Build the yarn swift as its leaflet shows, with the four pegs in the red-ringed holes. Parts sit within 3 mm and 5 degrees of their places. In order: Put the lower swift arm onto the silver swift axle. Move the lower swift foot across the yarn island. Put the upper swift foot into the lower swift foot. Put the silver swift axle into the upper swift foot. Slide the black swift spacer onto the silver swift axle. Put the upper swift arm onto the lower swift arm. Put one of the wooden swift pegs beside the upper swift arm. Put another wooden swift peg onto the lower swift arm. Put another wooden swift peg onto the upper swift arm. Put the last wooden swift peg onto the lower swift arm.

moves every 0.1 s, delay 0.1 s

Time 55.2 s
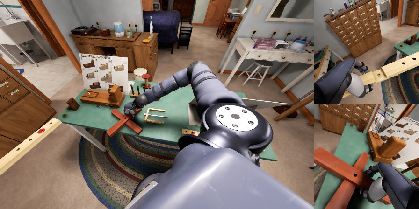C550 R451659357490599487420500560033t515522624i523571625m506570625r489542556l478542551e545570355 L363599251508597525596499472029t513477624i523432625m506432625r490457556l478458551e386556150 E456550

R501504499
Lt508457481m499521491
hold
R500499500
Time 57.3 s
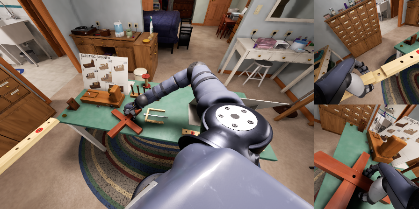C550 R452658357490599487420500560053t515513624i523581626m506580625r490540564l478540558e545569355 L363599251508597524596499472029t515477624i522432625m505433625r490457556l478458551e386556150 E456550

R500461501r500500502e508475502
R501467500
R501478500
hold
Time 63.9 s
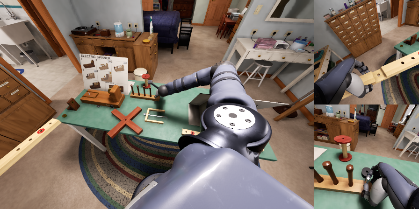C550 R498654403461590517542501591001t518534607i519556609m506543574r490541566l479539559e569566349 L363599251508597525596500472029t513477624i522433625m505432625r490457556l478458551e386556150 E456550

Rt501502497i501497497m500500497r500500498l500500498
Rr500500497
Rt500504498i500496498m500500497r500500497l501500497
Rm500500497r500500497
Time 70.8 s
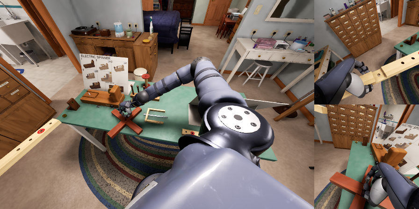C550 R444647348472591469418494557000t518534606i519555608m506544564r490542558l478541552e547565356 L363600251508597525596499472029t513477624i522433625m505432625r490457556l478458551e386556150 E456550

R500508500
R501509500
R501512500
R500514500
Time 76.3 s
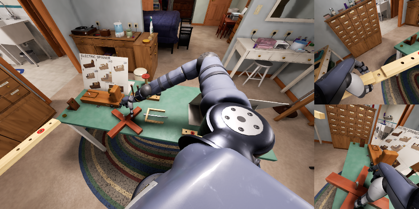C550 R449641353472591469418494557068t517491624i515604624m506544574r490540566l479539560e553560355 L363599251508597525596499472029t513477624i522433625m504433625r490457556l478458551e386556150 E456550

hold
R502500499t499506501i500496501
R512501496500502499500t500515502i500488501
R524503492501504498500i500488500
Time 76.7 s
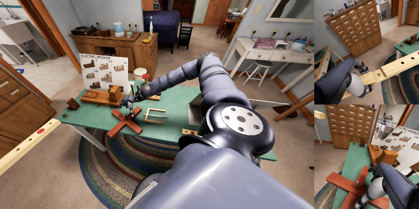C550 R449641353472591470418494557065t515491624i515600626m506544574r490540566l479539560e553560355 L363599251508597525596499472029t513477624i522433625m504433625r490457556l478458551e386556150 E456550

R537504492502506498500t500509500i500492499
R547505495502507497500
R551507503502509497500t499503498i499496500
R549508512502510496500t500499500i500494500
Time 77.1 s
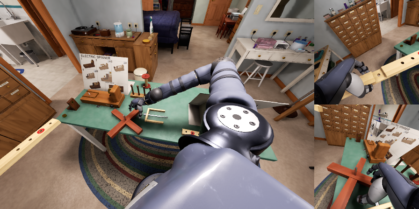C550 R466643350473593475423495564048t515504624i515589625m506544574r490540566l479539560e567563350 L363599251508597525596499472029t513477624i522433625m504433625r490457556l478458551e386556150 E456550

R545509523502510495500t500505501i500490500m500500497r500500498l500500498
R540509531502510495500t500502500i500499500m499500500r500501500l501500500
R537509537502510496500t500508500i500497500m500500499r500500499l500500499
R533508540502510496500t500501499i500504500m500500502r500500501l500500501
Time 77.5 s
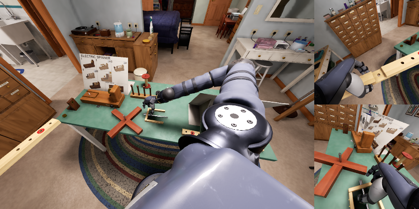C550 R485646361476595482434498575041t515507625i515583625m506544573r490540565l479539559e581561343 L363599251508597525596499472029t513477624i522433625m504433625r490457556l478458551e386556150 E456550

R529507543502510496500
R525507546502510496500
R521507548502509496500
R517506550502508496500e489499508
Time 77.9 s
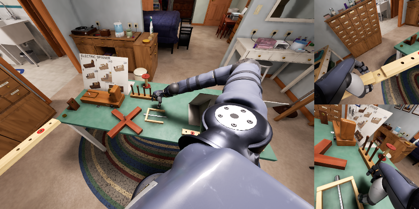C550 R497650381479597487446499584041t515508624i515585625m506544574r490540566l478539560e584560341 L363599251508597525596500472029t513477624i522433625m504433625r490457556l478458551e386556150 E456550

R513506551501507496500e482499512
R508505552501507497500e477501514
R504504551501506497500e472502516
R501504549501505498500
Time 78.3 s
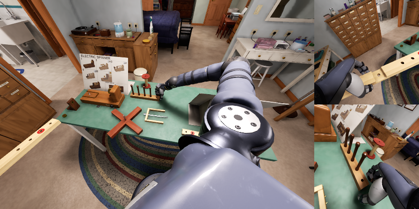C550 R502653403482598491455500589041t515508624i515585625m506544574r490540566l478539560e577560346 L363599251508597525596500472029t513477624i522433625m504433625r490457556l478458551e386556150 E456550

R499502540502504499500
R500501527501503499500
R500500515
R500500507501501499500
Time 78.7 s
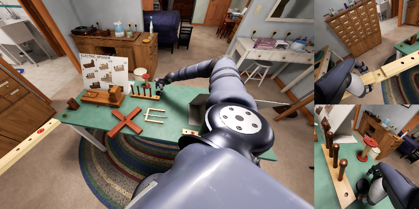C550 R503653418484598492460500591041t515508624i515585625m506544574r490540566l478539560e567561351 L363599251508597524596499472029t513477624i522433625m504433625r490457556l478458551e386556150 E456550

hold
hold
hold
R501508501
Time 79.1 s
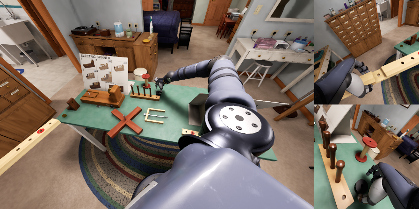C550 R502654419485599493460500592041t515508624i515585625m506544574r490540566l478539560e565562351 L363599251508597525596499472029t513477624i522433625m504433625r490457556l478458551e386556150 E456550

R502517501
R501521500500500501500
R501518501
R501511501
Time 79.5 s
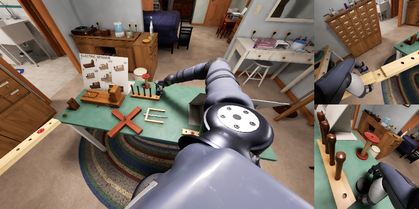C550 R503660419484598493460500592041t515508624i515585625m506544574r490540566l478539560e563564352 L363599251508597525596499472029t513477624i522433625m504433625r490457556l478458551e386556150 E456550

hold
hold
hold
Rt500506500i500495500
hold
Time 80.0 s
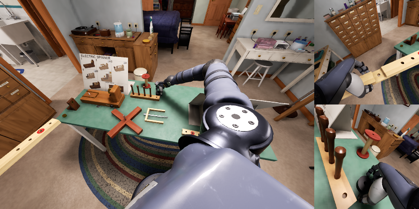C550 R503662419484598493460500592041t515508624i515585625m506544574r490540566l478539560e561566352 L363599251508597525596500472029t513477624i522433625m504433625r490457556l478458551e386556150 E456550

Ri500495500
Rt500504500i500495500
Ri500495500
Rt500503500i500495500
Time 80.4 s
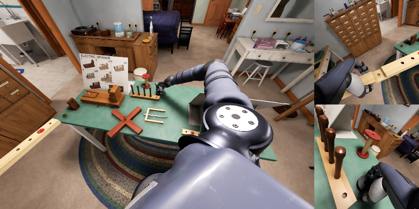C550 R503662419484598493460500592031t515515624i515578625m506544574r490540566l478539560e561566352 L363599251508597525596499472029t513477624i522433625m504433625r490457556l478458551e386556150 E456550

Rt500503500i500495500
Rt500504500i500495500
Rt500501500i500498500
Rt501505500i501495499m500500499r500500499l501500499
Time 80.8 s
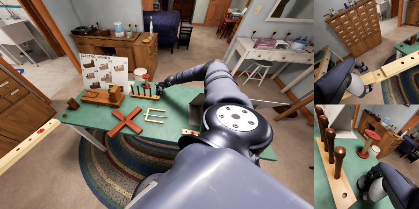C550 R503662419484598493460500592027t515517624i515574626m506544574r490540566l478539560e561566352 L363599251508597525596499472029t513477624i522433625m504433625r490457556l478458551e386556150 E456550

Rt501510499i501491498m500500497r500500497l501500497
Rt501512498i501489498
Rt501513498i501489498m500500497r500500497l501500497
Rm500500497r500500497l501500497
Ri501488498m500500497
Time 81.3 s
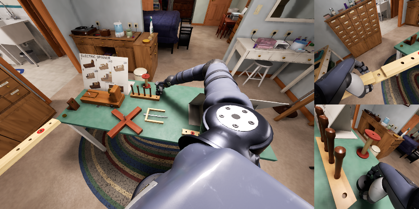C550 R503662419484598493460500592025t515518624i515573625m506544571r490540563l479539557e561566352 L363599251508597525596499472029t513477624i522433625m504433625r490457556l478458551e386556150 E456550

Rm500500497r500500497l500500498
hold
R500493499m500500497r500501497l500500498
R500481499
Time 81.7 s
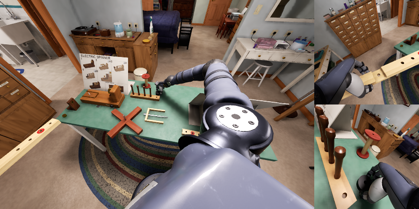C550 R503662419484598493460500592025t515518624i515573625m506544568r490540559l479539554e561566352 L363599251508597525596499472029t513477624i522433625m504433625r490457556l478458551e386556150 E456550

R500474491m500500497l500501498
R500477473499500500500
R501481459m500501498r499501499l500501499
R502485451
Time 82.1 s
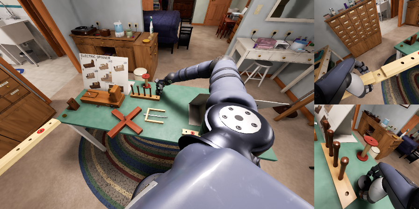C550 R503654414484598493460500592026t515518624i515573625m506544564r490541557l479540552e569561350 L363599251508597524596499472029t513477624i522433625m504433625r490457556l478458551e386556150 E456550

R500487447
R498488446500500500500r500501499l500501499
R494488447
R487489448 Lt504457481i498526490m501521490
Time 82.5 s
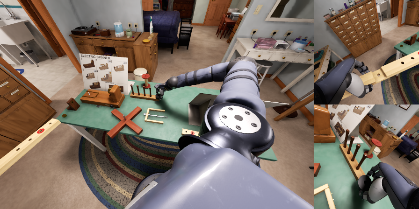C550 R503647392484598493461500592026t515518624i515573625m506545563r490542556l478541551e582559343 L363599251508597524596499472029t513477624i522433625m504433625r490457556l478458551e386556150 E456550

R478489451
R470489456
R462489463e477501516
R456491469
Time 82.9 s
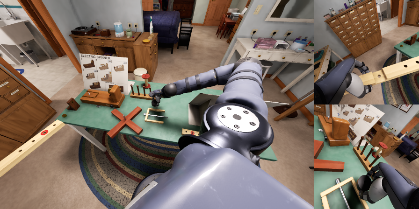C550 R494642372484598494461500592026t515518624i515573625m506545563r490542556l478542550e584559342 L363599251508597525596500472029t510477624i523434625m507432625r490457556l478458551e386556150 E456550

R452491475 Lt510457481i497524490
R451492477
R450491478
R450491479e447502516 Lt511456481m498521491
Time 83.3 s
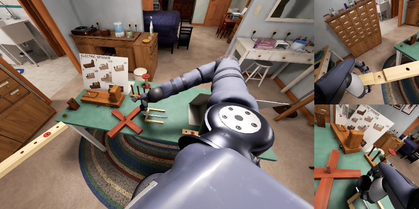C550 R474638360484598493460500592026t515518624i515573625m506545563r490542556l478542550e567561351 L363599251508597524596500472029t509477624i525435625m508432625r490457556l478458551e386556150 E456550

R450491480
R451492480 Lt512456481
R458497482
R473507488
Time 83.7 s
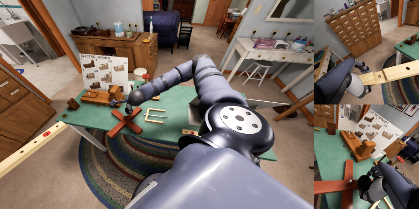C550 R453635351484598493460500592026t515518624i515573625m506545563r490542556l478542550e544563356 L363599251508597524596500472029t511477624i525435625m509432625r490457556l478458551e386556150 E456550

R487513494
R496510498500500501500 Lt511455480i495525489
R500505500
hold
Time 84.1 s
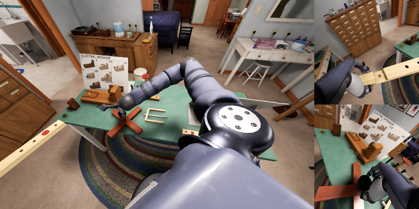C550 R445639348484598493460500592026t515518624i515573625m506545563r490542556l478542550e534566356 L363599251508597525596499472029t512477624i525434625m509432625r490457556l478458551e386556150 E456550

hold
hold
R502502500
R503504500
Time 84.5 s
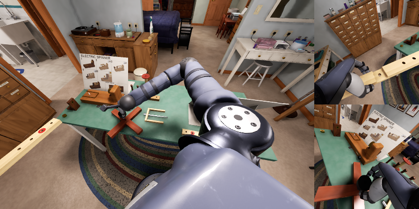C550 R445639348484598493460500592026t515518624i515573625m506545563r490542556l478542550e534566356 L363599251508597525596499472029t516478624i524434625m509433624r490457556l478458551e386556150 E456550

R503504500
R501503500
R500505500
R500507499
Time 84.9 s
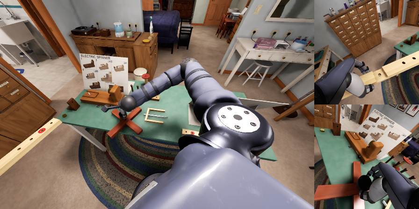C550 R445641348484598493460500592026t515518624i515573625m506545563r490542556l478542550e535567356 L363599251508597525596500472029t516478624i524434625m509433624r490457556l478458551e386556150 E456550

R501509500
R501511501
R500514501
R500516500
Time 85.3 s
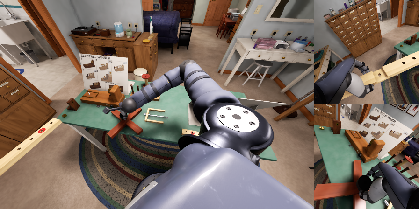C550 R445645348484598493460500592026t515518624i515573625m506545563r490542556l478542550e534569356 L363599251508597525596499472029t516478624i524434625m509433624r490457556l478458551e386556150 E456550

R500516500
R501515500
R501514500t500512498r500501500
R501513501
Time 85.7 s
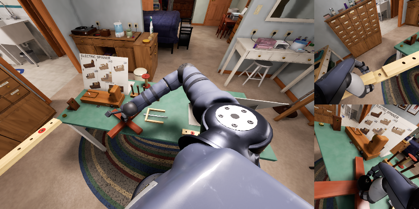C550 R445652348484598493460500592026t515518624i515573625m506545563r490542556l478542550e533573355 L363599251508597525596499472029t516478624i524434625m509433624r490457556l478458551e386556150 E456550

R500509500
R500504500
hold
hold
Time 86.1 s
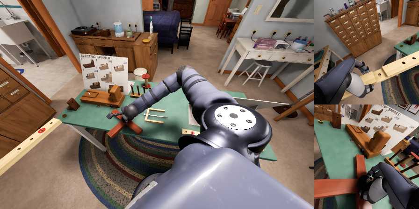C550 R445655348483598493460500592026t514518624i515573625m506545563r490543556l478542550e532575355 L363599251508597525596500472029t516478624i524434625m509433624r490457556l478458551e386556150 E456550

hold
Rt501506499i501494499
Rt500501500i500500501
Rt500499500i500502500
Rt500497500i500502500
Rt500496500i500503499
Rt500492500i500509500m500499503r500499502l500499501
Rt500489500i500510500m500499506r500500504l500499503
Rt501488500m500500506r500499503l501498506
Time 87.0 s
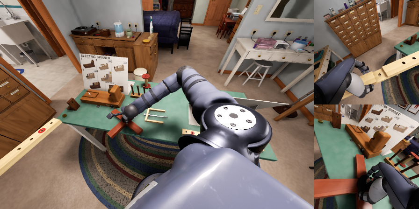C550 R445655348484598493460500592032t514515624i515579625m506545564r490543556l478541551e532575354 L363599251508597525596499472029t516478624i524434625m509433624r490457556l478458551e386556150 E456550

Rt501491500m500500506r500498506l500500504
Rt501494500m500500505l500500502
R500494500t500499500r500501503l500500502 Li496525490
R500482500t500504500m500500502r500500502e501487503
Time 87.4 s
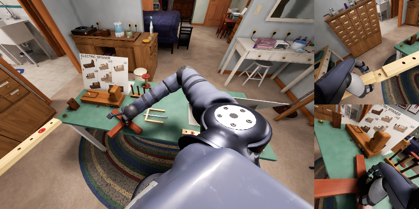C550 R445656348484598493460500592047t515502624i515586625m506544572r490540563l478540556e532575354 L363599251508597525596499472029t516478624i524434625m509433624r490457556l478458551e386556150 E456550

R503469500499500501500t500506500r500500502
R508461499498499503500l500500502
R517463499496498508500
R526471498493497512500l501500501
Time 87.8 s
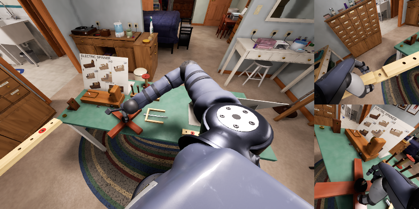C550 R447644348482598491460500592043t515507624i515586625m506544574r490541565l478540558e537568356 L363600251508597525596499472029t516478624i525434625m509433624r490457556l478458551e387556150 E456550

R532476497492496515500r500499501
R533478497491496516500l501499501
R533479496491496516500
R532479496491496516500
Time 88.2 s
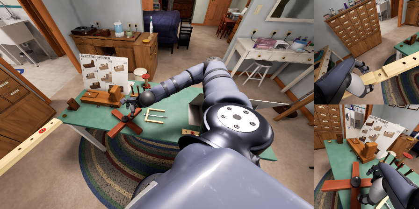C550 R458633346463591480455502589042t515508624i515586625m506544574r490540566l479539559e562564352 L363599251508597525596499472029t516478624i525434625m509433624r490457556l478458551e386556150 E456550

R532479496491496516500
R532479496491496516500
R532480496491496515500
R532481496491496515500
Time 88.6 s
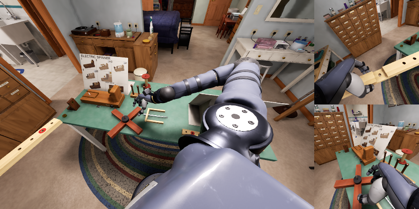C550 R471623344445576467450501586042t515508624i515586625m506544574r490540567l479539560e586559340 L363599251508597525596499472029t516478624i525434625m509433624r490457556l478458551e386556150 E456550

R526484497493496513500
R517489498495497509500
R510493499497499506500
R507495499497499504500
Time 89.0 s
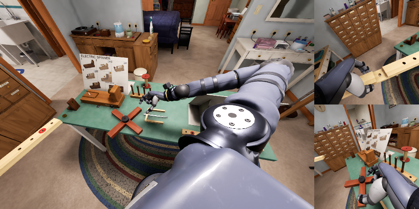C550 R482615343434561457445500584042t515508624i515586625m506544574r490540567l479539560e598554329 L363599251508597525596500472029t516478624i525434625m509433624r490457556l478458551e386556150 E456550

hold
R501500499499499501500
R500499500
hold
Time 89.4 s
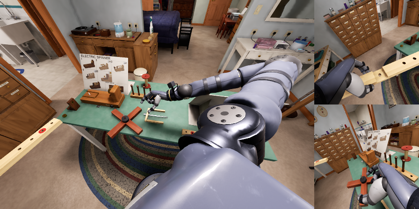C550 R484614342432557455445500583042t515508624i515586625m506544574r490540567l479539560e599551328 L363599251508597525596500472029t516478624i525434625m509433624r490457556l478458551e386556150 E456550

Lt508454479
hold
B496500493
B488500482
